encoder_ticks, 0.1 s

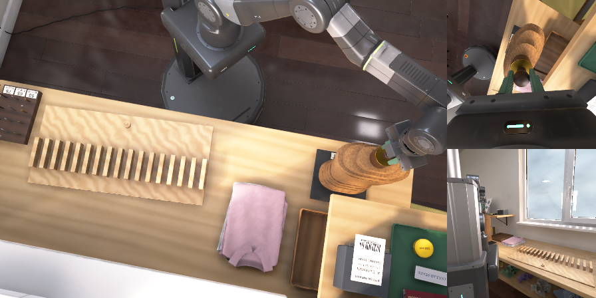R joints -9 51 32 0 97 -60, 731 38 456, 0 0 -100, 93 -36 0, 32. Torso joints 533. Base. Camera 623 -439 1478, -16 14 -98, 62 78 1
1950,2627,2407,2051,3155,1360,32,533,0,0,2048

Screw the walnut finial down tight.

1949,2625,2410,2049,3153,1662,1,533,0,0,2048
